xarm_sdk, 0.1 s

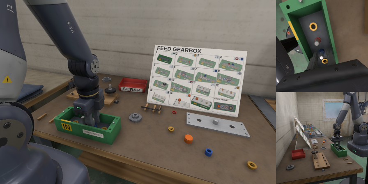R 321 -11 40, 0 0 -100, 100 1 0, 28. Base. Camera -19 -273 394, 85 24 -48, 28 -96 2
arm.set_servo_cartesian([321.2, -11.2, 39.8, 179.9, 0.0, 90.3])
arm.set_gripper_position(220)
base.move(0.0, 0.0, 0.0)

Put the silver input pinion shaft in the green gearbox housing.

arm.set_servo_cartesian([320.5, -10.8, 81.5, 179.8, 0.0, 90.4])
base.move(0.2, 0.1, 0.0)
